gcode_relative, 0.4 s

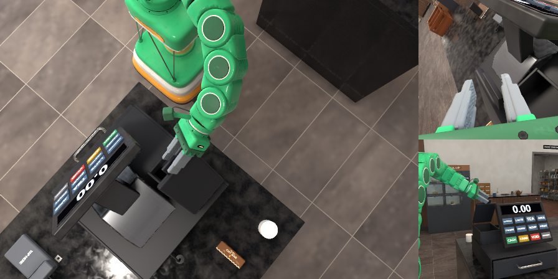R 519 532 401, 84 -1 -54, -35 -77 -53, 37. Camera 512 654 1346, -11 -9 -99, -65 76 0

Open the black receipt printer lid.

G91 G1 X-1.6 Y48.5 Z27.7 A-13.3 B0.1 C8.2 S32.3
